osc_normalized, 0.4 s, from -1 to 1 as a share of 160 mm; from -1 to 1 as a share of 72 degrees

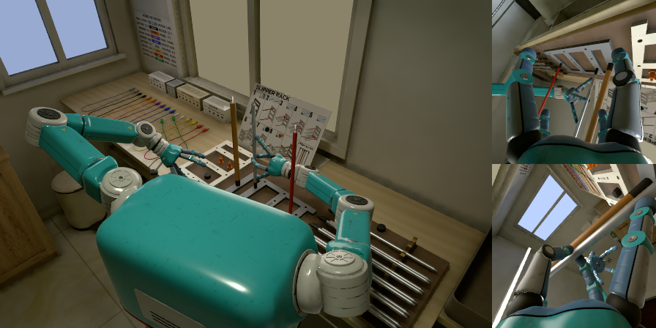R 555 168 182, 11 99 0, -99 11 0, 6, tips 0 -10 122, 94 0 110, 0 10 122, -94 0 111. L 378 321 191, 23 -72 -66, 9 69 -72, 126, tips 0 73 123, 73 0 123, 0 -73 123, -73 0 123. Base. Camera -363 -321 946, 69 40 -61, 48 -88 -3

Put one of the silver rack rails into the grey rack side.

[-0.001, 0.000, -0.029, 0.000, 0.000, 0.000, 1.00, 0.000, 0.000, 0.000, 0.000, 0.000, 0.000, 0.000, -0.004, -0.011, 0.000, 0.000, 0.000, 0.000, 0.000, 0.000, 0.000, 0.000, 0.000, -1.00, 0.000, 0.000, 0.000, 0.000, 0.000, 0.000, 0.000, 0.000, 0.000, 0.000, 0.000, 0.000, 0.000, 0.000, 0.000]
